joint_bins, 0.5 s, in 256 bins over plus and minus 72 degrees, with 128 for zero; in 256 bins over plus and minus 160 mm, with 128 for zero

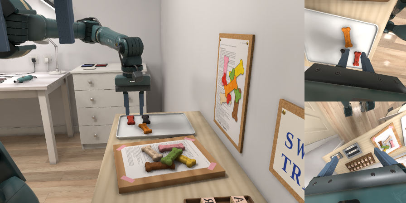R joints 125 33 -99 102 -59 94 -112, 402 -109 316, 0 0 -100, 0 100 0, 110. L joints 79 75 -91 117 -98 81 -33, 379 336 62, 1 0 -100, -97 -24 -1, 35. Torso joints 415. Base. Camera 599 -361 322, -21 93 -30, 98 22 -2

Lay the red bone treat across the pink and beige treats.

128 128 128 128 128 128 128 255 124 143 127 131 128 122 127 82 128 128 128 128
